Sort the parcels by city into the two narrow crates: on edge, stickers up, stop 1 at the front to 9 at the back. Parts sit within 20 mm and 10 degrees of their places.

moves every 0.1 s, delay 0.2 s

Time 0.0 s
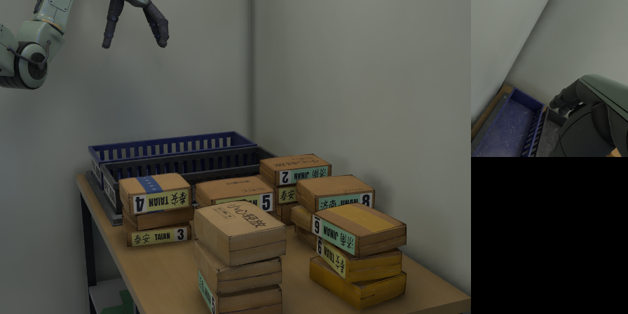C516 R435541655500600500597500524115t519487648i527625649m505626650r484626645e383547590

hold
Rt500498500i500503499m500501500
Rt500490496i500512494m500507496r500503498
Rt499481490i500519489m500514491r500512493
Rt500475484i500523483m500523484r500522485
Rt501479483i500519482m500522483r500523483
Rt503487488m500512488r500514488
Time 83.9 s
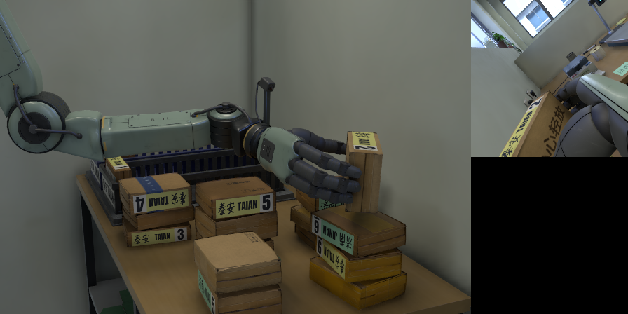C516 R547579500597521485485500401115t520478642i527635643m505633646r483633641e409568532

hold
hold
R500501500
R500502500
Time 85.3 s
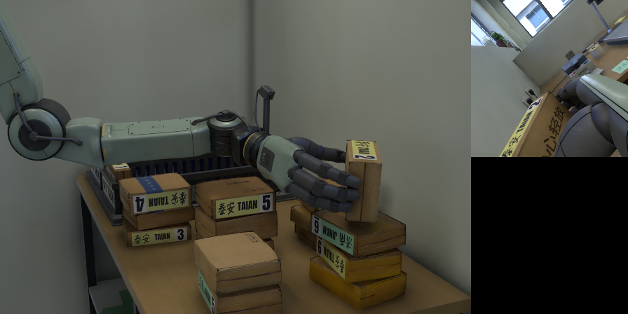C516 R546581500597520484484499401115t519478642i527635643m505633646r484633641e410568532

R497509503499500498500
R497508502
R499505502t500506502i500495502m501493501
Rt500502501i500498501m500498501r500499500
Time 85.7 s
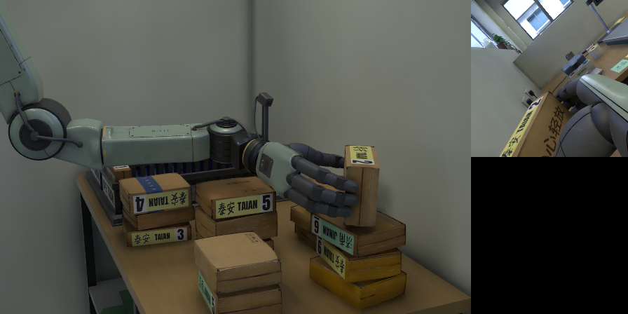C516 R545584501597518484484498401115t519478642i527635643m505633646r484633641e409568533

R500499500t500499500i500501500m500501500r500501500
Rm500501499r500501499
R499498500t499500499i500500499r500501499
Rt497500499i500500499m500500499r500501499
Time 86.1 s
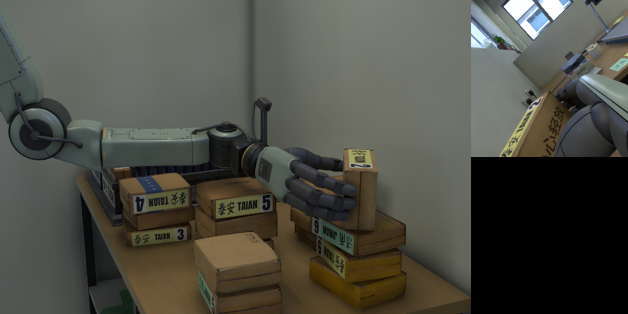C516 R545585502597518484484498401115t519476642i527638642m505635646r484635641e409568533

R500498500t500498498i500502498m500502498r500503498
R500498500499501500500t507493495i500507494m500507494r500508494
Rt504488493i500510491m501513489r500511492
R500501500500500500500t499489491m500510491
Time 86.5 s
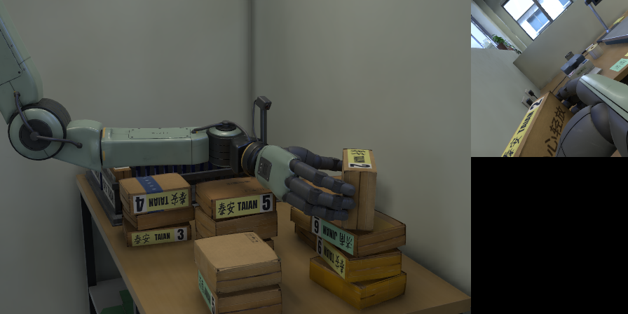C516 R545584502597518483483498401115t520473639i527640639m505638643r483638638e410568533

Rt496494496i500504497m500505495r500505496
R499499500t498500500i500500501m500501500
R499493500t499501502
R500485500t500500501
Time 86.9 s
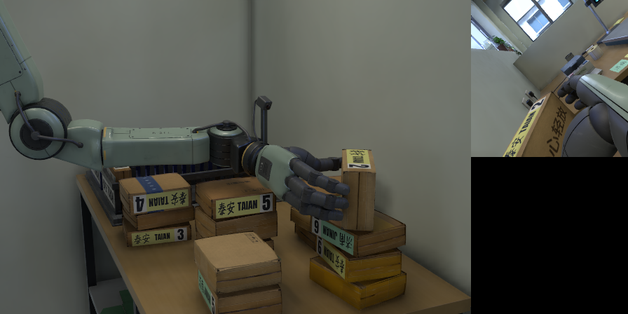C516 R545584502597518483483498401115t520463633i527648633m505648634r483647631e409568533

R500473499500497502500
R500464498501493503500
R500470498501489505500
R500480498500487507500
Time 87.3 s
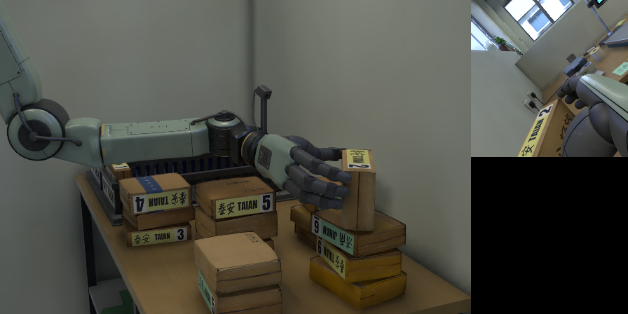C516 R545575501597520487487498401115t519464634i527647634m505648635r483648631e407569532

R500485497500485507500
R501490497499485507500
R501494497498485507500
R501498497499485508500
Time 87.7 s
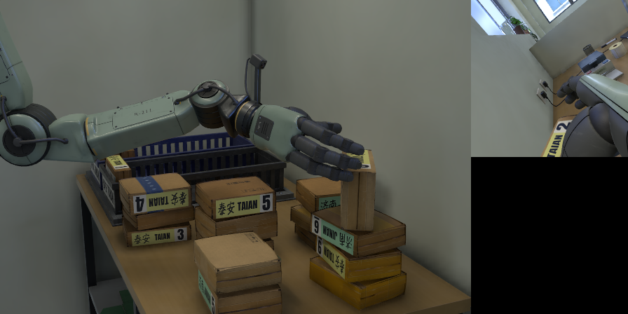C516 R546567501595530507508498400115t519464635i527647634m505648635r483648631e403571528

R501499497499485508500
R501499498498485507500
R502499498497484507500
R502498498496484508500
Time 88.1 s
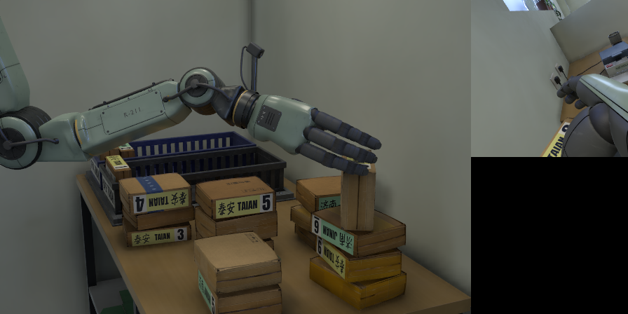C516 R546566501586542530533498406115t519464635i527647634m505648635r483648631e403570525

R502498498496483508500
R503499498495481509500
R504498498494479509500
R504498498492476509500
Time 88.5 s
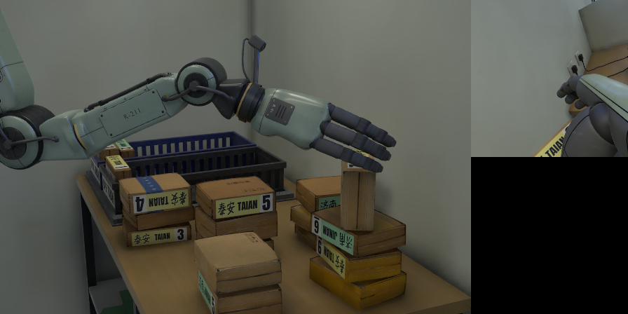C516 R546566501570554547557498418115t519464635i527647634m505648635r483648631e409568519

R504498498490474510500
R505497498489472509500
R505497499488472508500
R505498499487472507500
